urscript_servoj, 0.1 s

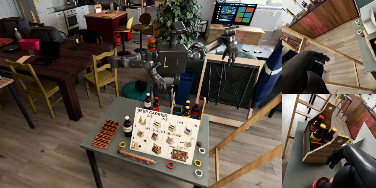R joints 98 65 -85 131 85 -59 29, 369 -147 237, -3 8 -100, 74 67 3, 37, tips 14 21 125, 24 73 126, 6 73 126, -9 40 66, -21 39 59. L joints 18 118 22 113 114 -79 31, 337 356 460, 0 0 -100, -100 0 0, 96, tips 15 12 123, 24 -105 124, 6 -106 125, -10 -40 66, -21 -39 60. Torso joints 314. Base. Camera 1476 -379 993, -81 5 -59, 6 100 1
servoj([1.7041, 1.1379, -1.4900, 2.2913, 1.4909, -1.0332, 0.5032]) # right
rq_move(156) # right
set_thumb([0.014, 0.021, 0.125]) # right
set_index([0.024, 0.073, 0.126]) # right
set_middle([0.006, 0.073, 0.126]) # right
set_ring([-0.009, 0.040, 0.066]) # right
set_little([-0.021, 0.039, 0.059]) # right
servoj([0.3081, 2.0680, 0.3804, 1.9669, 1.9919, -1.3738, 0.5390]) # left
rq_move(0) # left
set_thumb([0.015, 0.012, 0.123]) # left
set_index([0.024, -0.105, 0.124]) # left
set_middle([0.006, -0.106, 0.125]) # left
set_ring([-0.010, -0.040, 0.066]) # left
set_little([-0.021, -0.039, 0.060]) # left
set_torso([0.314])
set_base([0.000, 0.000, 0.0000])

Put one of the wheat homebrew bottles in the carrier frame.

servoj([1.6666, 1.2962, -1.4752, 2.2722, 1.6173, -1.0266, 0.1802]) # right
rq_move(155) # right
set_thumb([0.015, 0.020, 0.125]) # right
set_index([0.024, 0.074, 0.126]) # right
servoj([0.3076, 2.0690, 0.3805, 1.9670, 1.9915, -1.3738, 0.5390]) # left
set_index([0.023, -0.106, 0.124]) # left
set_ring([-0.010, -0.041, 0.066]) # left
set_little([-0.021, -0.039, 0.059]) # left
set_base([0.000, 0.000, 0.0001])
